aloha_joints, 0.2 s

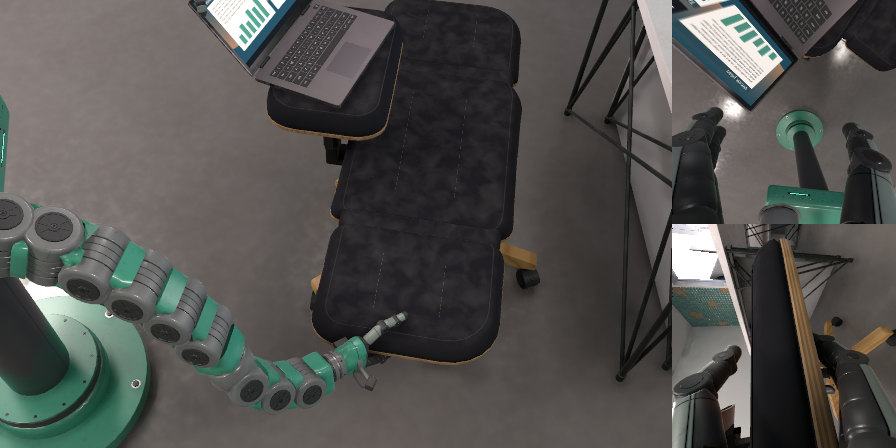R joints 4 37 10 12 132 23 18, 890 -289 531, 92 36 -17, -14 -13 -98, 78, tips 0 -58 148, 12 28 152, -12 46 153. L joints 5 8 2 19 -4 27 91, 593 282 1048, 0 0 -100, 11 -99 0, 126, tips 0 75 145, 12 -74 147, -12 -74 147. Camera 642 -997 1989, 10 57 -82, 98 -19 -1
[0.079, 0.134, 0.038, 0.327, -0.068, 0.476, 1.580, 1.00, 0.000, 0.075, 0.145, 0.012, -0.074, 0.147, -0.012, -0.074, 0.147, 0.069, 0.648, 0.168, 0.205, 2.299, 0.401, 0.311, 0.62, 0.000, -0.058, 0.148, 0.012, 0.028, 0.152, -0.012, 0.046, 0.153]

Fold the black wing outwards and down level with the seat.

[0.079, 0.134, 0.038, 0.327, -0.068, 0.476, 1.580, 1.00, 0.000, 0.075, 0.145, 0.012, -0.074, 0.147, -0.012, -0.074, 0.147, 0.068, 0.647, 0.169, 0.205, 2.298, 0.401, 0.307, 0.76, 0.000, -0.062, 0.149, 0.012, 0.046, 0.153, -0.012, 0.064, 0.150]
